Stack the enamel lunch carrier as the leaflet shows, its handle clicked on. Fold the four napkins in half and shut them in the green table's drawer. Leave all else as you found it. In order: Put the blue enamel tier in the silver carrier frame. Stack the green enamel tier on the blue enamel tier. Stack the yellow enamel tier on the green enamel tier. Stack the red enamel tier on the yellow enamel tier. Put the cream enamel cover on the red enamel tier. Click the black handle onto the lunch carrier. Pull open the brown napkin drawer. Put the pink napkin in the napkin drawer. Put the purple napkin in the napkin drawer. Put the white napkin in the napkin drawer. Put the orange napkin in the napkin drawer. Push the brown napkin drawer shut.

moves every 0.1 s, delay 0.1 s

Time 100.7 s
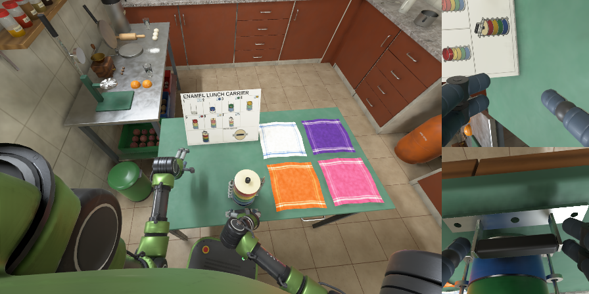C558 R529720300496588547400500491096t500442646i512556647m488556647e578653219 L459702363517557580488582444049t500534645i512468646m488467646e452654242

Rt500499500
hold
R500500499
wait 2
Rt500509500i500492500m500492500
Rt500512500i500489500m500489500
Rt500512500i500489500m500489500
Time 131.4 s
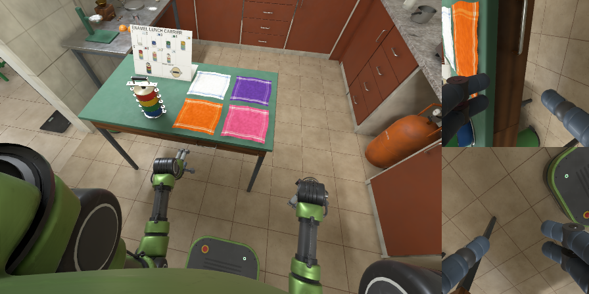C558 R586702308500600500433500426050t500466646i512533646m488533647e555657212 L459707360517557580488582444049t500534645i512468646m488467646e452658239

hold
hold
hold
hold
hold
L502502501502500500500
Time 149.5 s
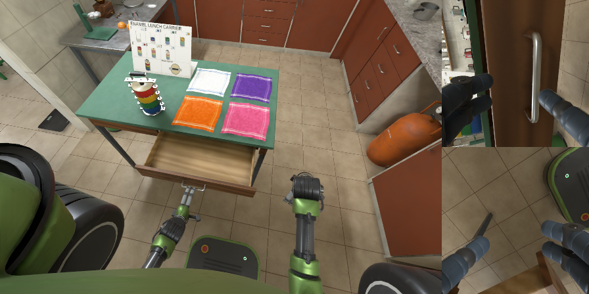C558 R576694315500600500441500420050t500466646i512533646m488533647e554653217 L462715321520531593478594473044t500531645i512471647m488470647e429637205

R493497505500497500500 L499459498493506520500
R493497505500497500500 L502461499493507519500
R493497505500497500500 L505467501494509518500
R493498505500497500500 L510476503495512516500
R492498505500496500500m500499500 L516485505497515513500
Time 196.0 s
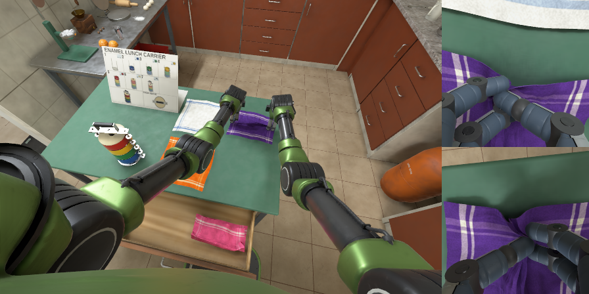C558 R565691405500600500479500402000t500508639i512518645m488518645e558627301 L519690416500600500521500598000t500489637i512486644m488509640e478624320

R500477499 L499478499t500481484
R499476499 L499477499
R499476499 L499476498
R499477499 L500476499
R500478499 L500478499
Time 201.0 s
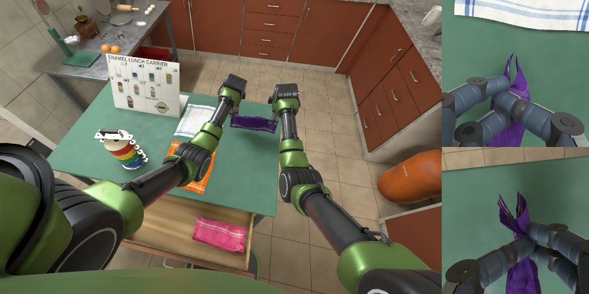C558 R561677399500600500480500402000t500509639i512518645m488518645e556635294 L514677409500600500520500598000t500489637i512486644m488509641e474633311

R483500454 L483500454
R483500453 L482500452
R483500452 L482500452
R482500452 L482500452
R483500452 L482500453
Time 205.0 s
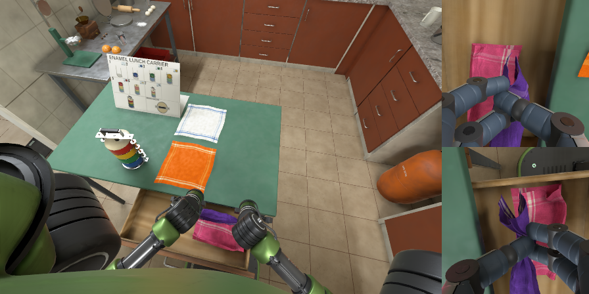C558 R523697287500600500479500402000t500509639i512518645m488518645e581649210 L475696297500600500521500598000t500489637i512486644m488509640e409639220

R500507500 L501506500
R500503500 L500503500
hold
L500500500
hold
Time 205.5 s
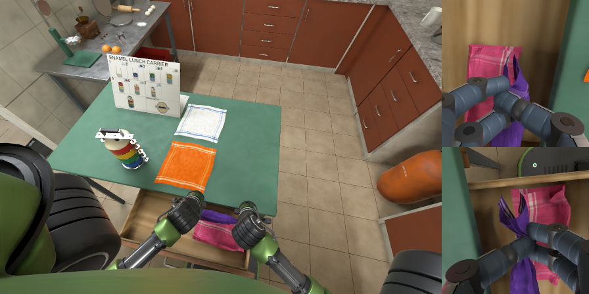C558 R523699287500600500479500402000t500509639i512518645m488518645e581649210 L475699297500600500521500598000t500489637i512486644m488509640e409639220

hold
hold
hold
L501500501
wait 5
R500501500 L500501501
R501502502 L501502502
R501505506 L501506506
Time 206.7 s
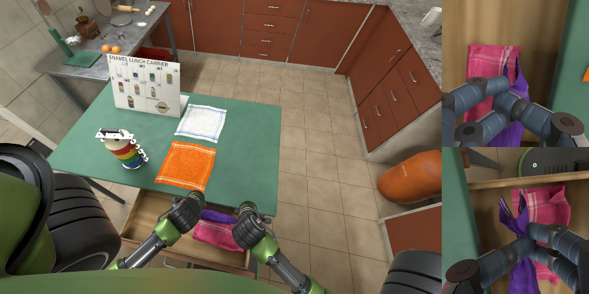C558 R523699287500600500479500402000t500509639i512518645m488518645e581649210 L476699297500600500521500598000t500489637i512486644m488509640e410640220

R502508510 L502509510
R503511513 L503512513
R504513515 L503513515
R503514515 L504513515
R503514514 L503514514
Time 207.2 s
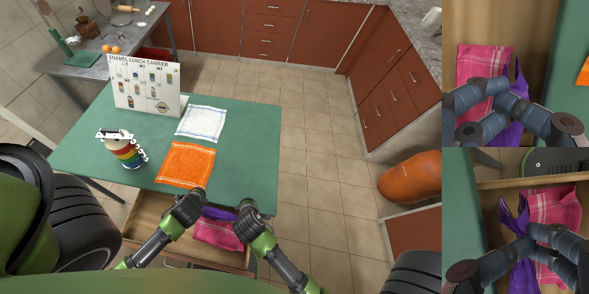C558 R524704292500600500479500402000t500509639i512518645m488518645e577650210 L477704302500600500521500598000t500489637i512486644m488509640e416643221

R502514511 L503513511
R502513508 L502513508
R501512505 L501512505
R501511503 L500512503
R500511499 L500511499
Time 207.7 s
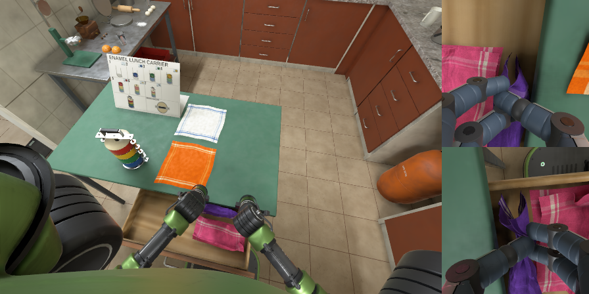C558 R525709296500600500479500402000t500509639i512518645m488518645e574651211 L478709306500600500521500598000t500489637i512486644m488509640e420644222

R500510496 L499510496
R499510492 L498509492
R498509490 L498509489
R497509488 L498509488
R498509488 L498509488
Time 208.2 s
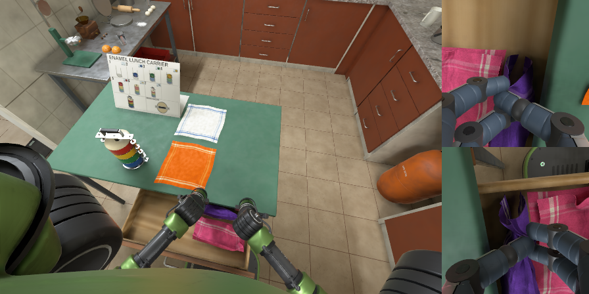C558 R524713293500600500479500402000t500509639i512518645m488518645e576650210 L477713303500600500521500598000t500489637i512486644m488509640e417643222

R498509487 L497509488
R498510487 L497510487
R497511487 L497511487
R497512487 L498512486
R497512486 L497512486
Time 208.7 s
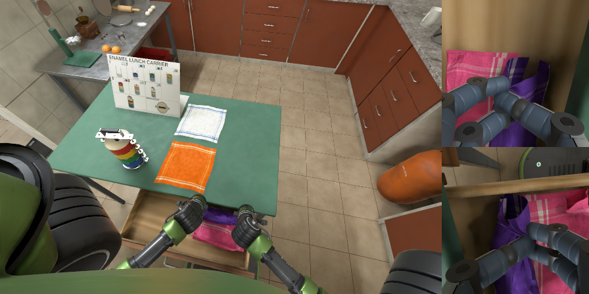C558 R523718288500600500479500402000t500509639i512518645m488518645e580650210 L476718298500600500521500598000t500489637i512486644m488509640e412642222

R497513486 L497513486
R497513486 L497513486
R497513486 L498513486
R498512486 L497513486
R497512486 L497512486
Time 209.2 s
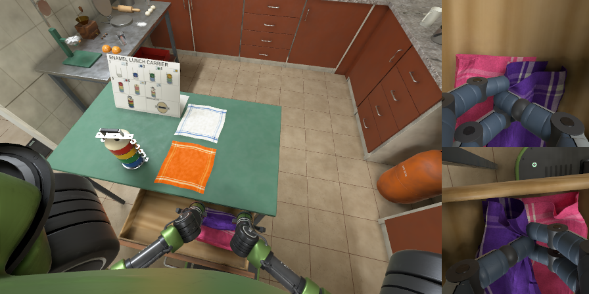C558 R522723282500600500479500402000t500509639i512518645m488518645e584649212 L475723292500600500521500598000t500489637i512486644m488509640e407640225

R497512486 L497512486
R497513486 L497513486
R498512486 L497512486
R498511487 L498511487
R498510488 L498510488
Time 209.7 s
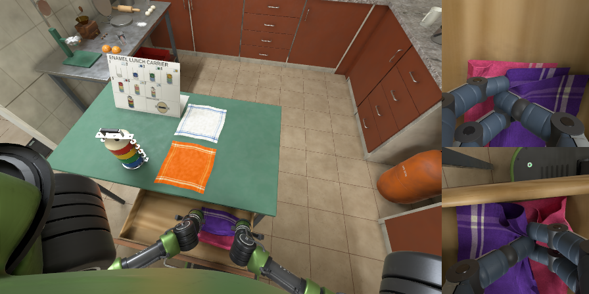C558 R521728276500600500479500402000t500509639i512518645m488518645e587648215 L473728286500600500521500598000t500489637i512486644m488509640e401639230

R498508490 L498508490
R498507491 L498507491
R499505492 L498505492
R499504494 L499504494
hold
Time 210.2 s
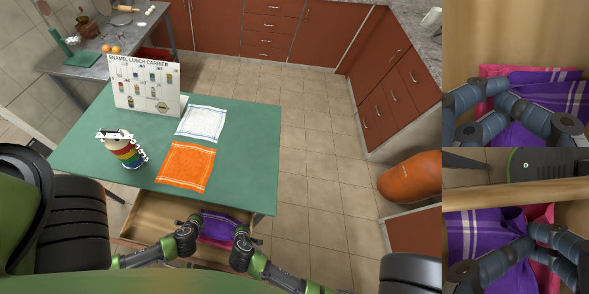C558 R520731273500600500479500402000t500509639i512518645m488518645e589648217 L473731283500600500521500598000t500489637i512486644m488509640e397638236

hold
L500500499
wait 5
Rt500518485i500479491m500477491 Lt500485488i500518492m500513492
R500500499t500499497i500489496m500488496 Lt500504499i500508497m500495500
Rt500476505i500501501m500501501 Lt500526507i500495502m500475506
Rt500468506i500507502m500507502 Lt500529508i500490503m500468506
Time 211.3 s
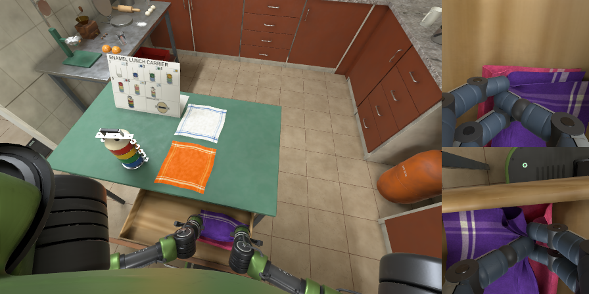C558 R520731272500600500479500402000t500506639i512516645m488516645e589648217 L472732282500600500521500598000t500492637i512487644m488507641e397638237

Rt500466506i500510502m500510502 Lt500534508i500487503
R500500500t500482503i500507502m500507502 Lt500526506i500492501
Rt500494501 Lt500513502
Rt500501500 Lm500496500
hold
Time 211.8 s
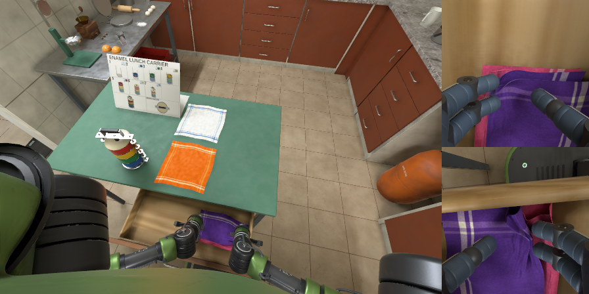C558 R520732272500600500479500402034t500473646i512525647m488524647e589648217 L473732282500600500521500598031t500525645i512476646m488477647e397638237

hold
Rm500499499
hold
hold
hold
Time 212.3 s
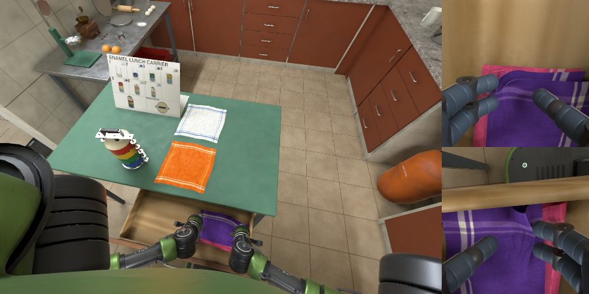C558 R520732272500600500479500402032t500475645i512525647m488523646e589648217 L473732282500600500521500598032t500525645i512476646m488476647e397638237

R500499500 L500499500
R500498500 L500498500
R500495500 L500495500
R501492500 L500492500
R501489500 L501489500
R501488499 L501487500
R500486500 L501486500
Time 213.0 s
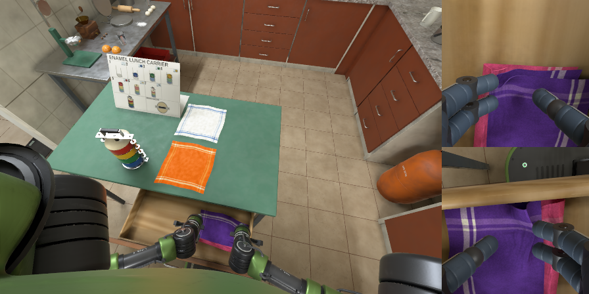C558 R520729272500600500479500402032t500475645i512525647m488523646e589648217 L473729282500600500521500598032t500525645i512476646m488476647e396637236

R500484501 L500484501
R500480503 L500481503
R501476505 L501476505
R502472507 L502472507
R502470508 L502469508
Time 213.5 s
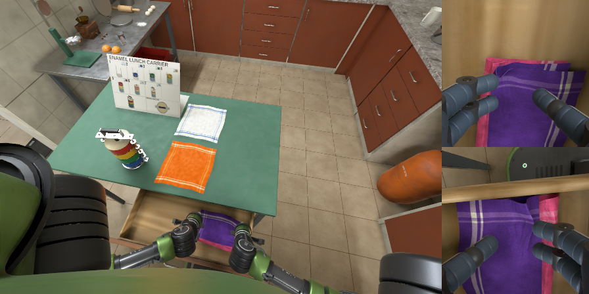C558 R520721273500600500479500402032t500475645i512525647m488523646e590647215 L473721283500600500521500598032t500525645i512476646m488476647e395636233

R503468509 L502468509
R502468509 L502468509
R502470509 L502469508
R502473507 L502472508
R501480506 L502479506
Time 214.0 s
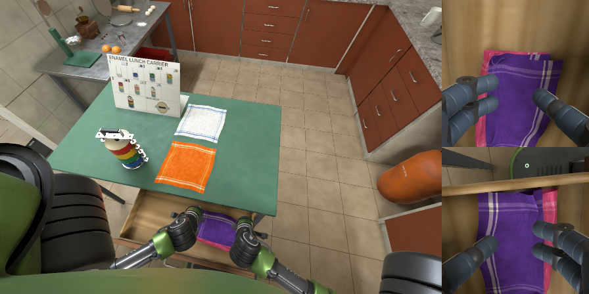C558 R521708277500600500479500402032t500475645i512525647m488523646e589647212 L474708287500600500521500598032t500525645i512476646m488476647e398635226

R501486504 L501487504
hold
L500497501
hold
hold
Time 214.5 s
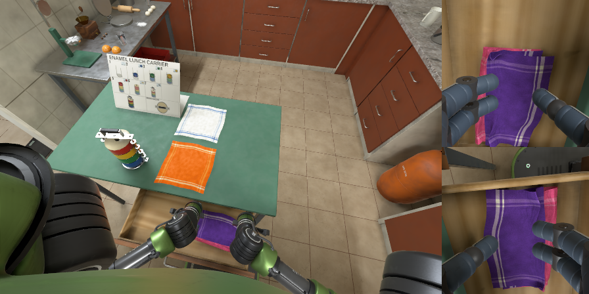C558 R521704278500600500479500402032t500475645i512525647m488523646e588647212 L474703288500600500521500598032t500525645i512476646m488476647e399635225

hold
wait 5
B500503500
B502512500
B504525499
B507538499
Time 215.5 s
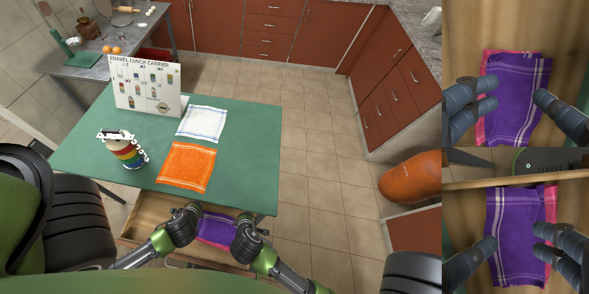C557 R518704279499600500479500402032t500475645i512525647m488523646e584647213 L471703290499600500521500598032t500525645i512476646m488476647e395635226

B509549499
B510558499
B511564498
L500500500 B511565498
R501500500 B511563498
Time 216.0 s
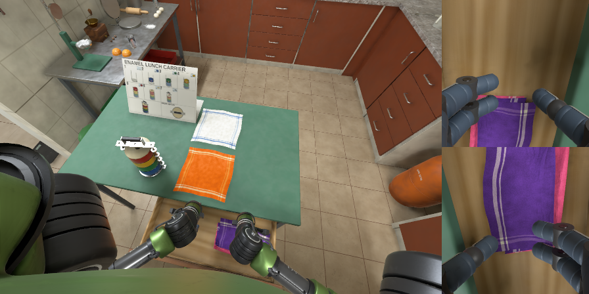C558 R517706278500600500479500402032t500475645i512525647m488523646e584649211 L470706288500600500521500598032t500525645i512476646m488476647e395637224

B510559498
B509552498
B507542499
B505530499
B503516500
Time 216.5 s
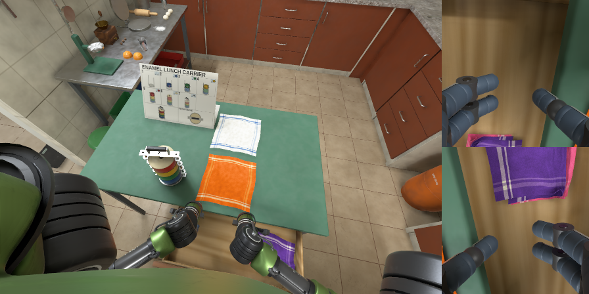C558 R518703279500600500480500402032t500475645i512525647m488523646e587646212 L471703288500600500520500598032t500525645i512476646m488476647e397634223

hold
hold
hold
hold
hold
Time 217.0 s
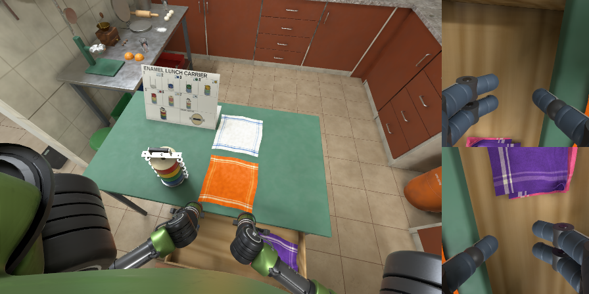C557 R521706283500600500479500402032t500475645i512525647m488523646e588650216 L474706292500600500521500598032t500525645i512476646m488476647e398637229

hold
hold
hold
hold
R502499500 L502499500
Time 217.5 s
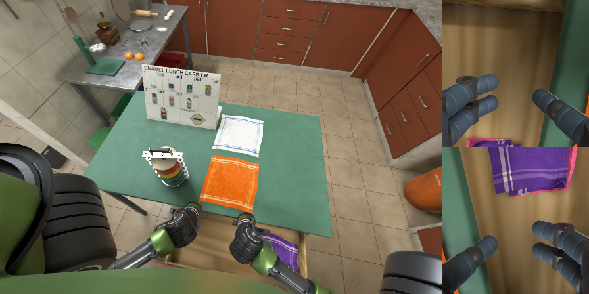C557 R522706282500600500479500402032t500475645i512525647m488523646e589650215 L475706292500600500521500598032t500525645i512476646m488476647e399637229

R502498502 L503498502
R504495505 L505495505
R507492508t500498500i500502499m500503500 L508493508t500502500i500498500m500497500
R513488514 L514488513
R517484519t500496500i500504499m500505500 L519484517t500504500i500496500m500496500
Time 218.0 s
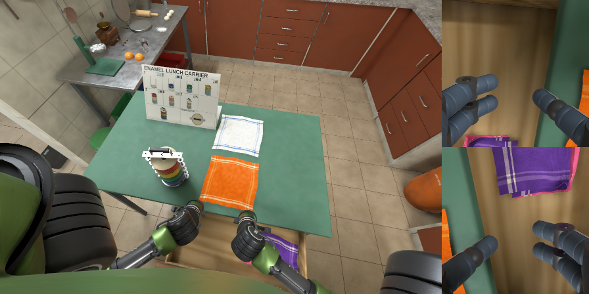C557 R524704285500600500479500402035t500473645i512526646m488525646e587650213 L477704295500600500521500598035t500527646i512475646m488475647e402640229

R521480525500499500500i500503500 L524480523500499500500
R523478530t500497500i500503500m500503500 L526478528t500503500i500497500m500497500
R523478535 L527478533t500502500
R522480540 L525480538
R519482544 L521483542
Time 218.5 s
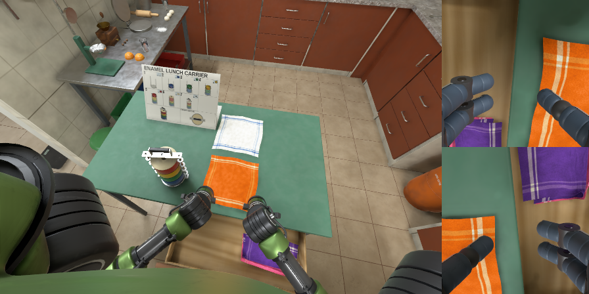C557 R533695298500600499480499402042t500470645i512529646m488529646e575651209 L487695306500600500520500598042t500530646i512471646m488471647e417649235

R516485547 L518485546
R513488549 L515487549
R512490551 L513489550
R511491552 L512490551
R511491552 L511491552
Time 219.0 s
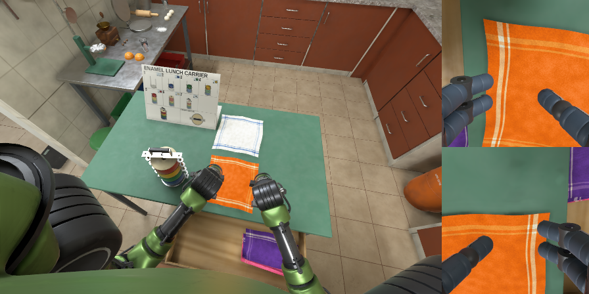C557 R538690318500600500480499402042t500470645i512529646m488529646e562656222 L494690326500600500520500598042t500530646i512471646m488471647e436656246

R510491552 L511491552
R510491551 L511491552
R509491551 L510491552
R509491551 L510492551
R508493552 L509493551
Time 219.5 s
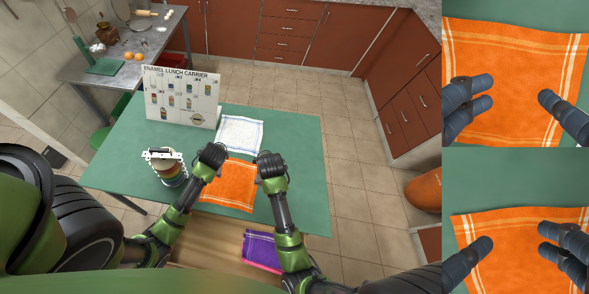C558 R540682341500600499480499402042t500470645i512529646m488529646e553653244 L495682350500600500520500598042t500530646i512471646m488471647e447653264

R508494552 L508495551
R506497552 L507496553
R505498552 L506498553
R503500552 L505500553
R503501552 L504501552
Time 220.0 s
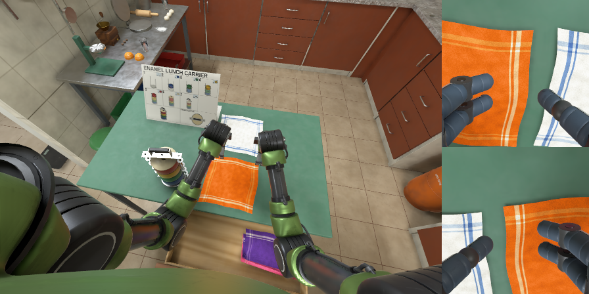C558 R542681363500600499480499402043t500470645i512529646m488529646e550649264 L498681372500600500520501598042t500530646i512471646m488471647e456650282

R502502552 L503502552
R502503551 L503502551
R502503550 L503503550
R503504547 L503504547
R503506543 L502506543
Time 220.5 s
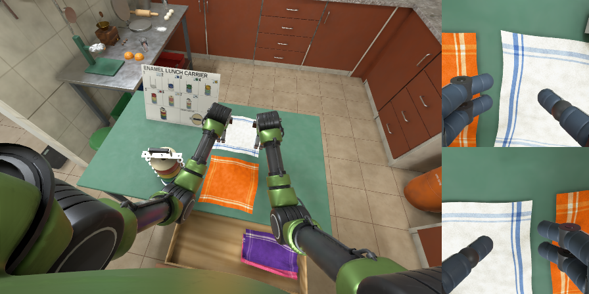C558 R543682385500600499480499402043t500470645i512529646m488529646e549642283 L500682393500600499520501598042t500530646i512471646m488471647e462644298

R503508538 L503508539
R502509533 L502510534
R502510529 L502510530
R502510525 L502510525
R502509521 L503509521
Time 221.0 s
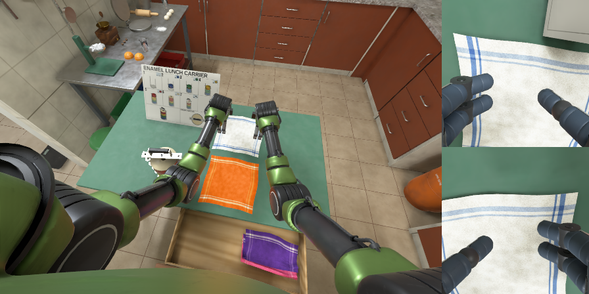C558 R544686399500600499480499402043t500470645i512529646m488529646e549633295 L501686408500600500520500598042t500530646i512471646m488471647e465637310

R502507515 L502507516
R502505511 L501505511
R501503506 L500503506
R501502503 L500502503
hold
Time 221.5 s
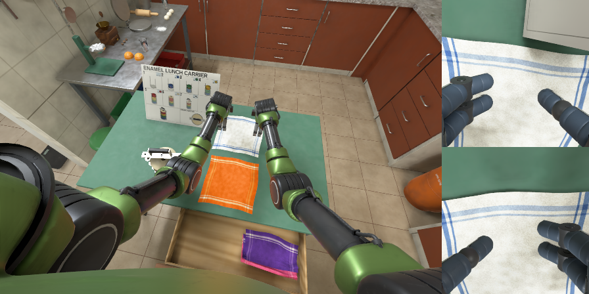C558 R545689404500600500480500402043t500470645i512529646m488529646e549629300 L501689413500600500520500598042t500530646i512471646m488471647e466633314

hold
R500499499
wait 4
R500498498 L500498498
hold
hold
hold
R499500499 L499500499
R499503499 L499503499
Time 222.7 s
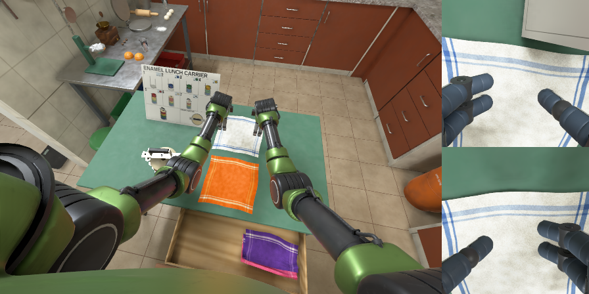C558 R545689404500600500480500402043t500470645i512529646m488529646e549629300 L501689413500600500520500598042t500530646i512471646m488471647e467633315

R499509499 L499509500
R500516499 L500516501
R500521500 L500521502
R500524500 L500524502
R500524500 L499523502
